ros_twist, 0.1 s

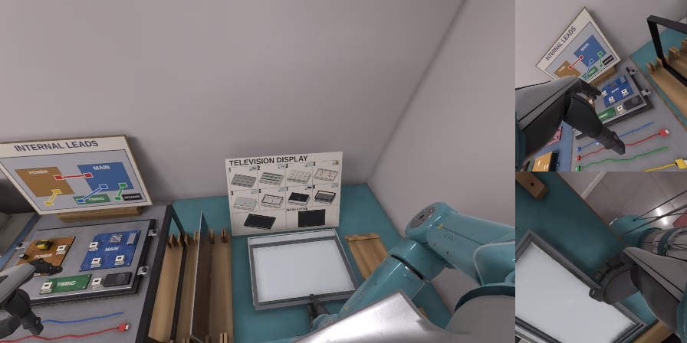R 196 -234 52, 82 -21 -54, -52 13 -84, 18, tips 15 30 125, 24 63 126, 6 63 125. L 375 347 246, 0 0 -100, -100 0 0, 96, tips 15 12 123, 21 -106 124, 4 -106 125. Base. Head -20 45. Camera 96 -28 751, 67 -25 -70, -35 -94 0

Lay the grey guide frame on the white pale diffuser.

right_twist: {linear: {x: 0.043, y: -0.006, z: 0.018}, angular: {x: 0.09, y: 0.35, z: 0.02}}
right_gripper: {position: 0.018}
right_thumb: {thumb_x: 0.000, thumb_y: 0.000, thumb_z: 0.000}
right_index: {index_x: 0.000, index_y: 0.000, index_z: 0.000}
right_middle: {middle_x: 0.000, middle_y: 0.000, middle_z: 0.000}
left_twist: {linear: {x: 0.000, y: 0.000, z: 0.000}, angular: {x: 0.00, y: 0.00, z: 0.00}}
left_gripper: {position: 0.096}
left_thumb: {thumb_x: 0.000, thumb_y: 0.000, thumb_z: 0.000}
left_index: {index_x: 0.000, index_y: 0.000, index_z: 0.000}
left_middle: {middle_x: 0.000, middle_y: 0.000, middle_z: 0.000}
cmd_vel: {linear: {x: 0.000, y: 0.000}, angular: {z: 0.00}}
head: {pan: 0.00, tilt: 0.00}
